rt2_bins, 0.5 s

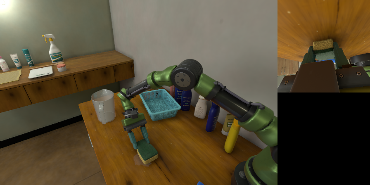R 414 107 25, -57 21 -79, -34 -94 0, 47. Camera 105 430 532, 60 -63 -49, -74 -67 -5

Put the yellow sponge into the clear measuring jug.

0 137 132 129 128 128 128 130
